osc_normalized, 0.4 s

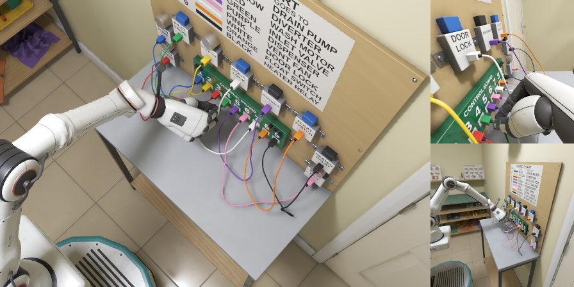R 802 -11 131, 71 1 -71, 1 -100 0, 0, tips 21 59 178, 24 75 179, 9 64 89, -14 61 80, -31 60 72. Base. Camera 362 -459 1368, 27 27 -92, 69 -72 -1

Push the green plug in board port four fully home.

[-0.232, 0.133, 0.175, 0.000, 0.000, 0.000, 0.74, 0.001, -0.210, 0.018, -0.023, 0.220, 0.019, 0.000, -0.021, 0.081, 0.001, -0.021, 0.079, 0.007, -0.021, 0.072, 0.000, 0.000, 0.000]
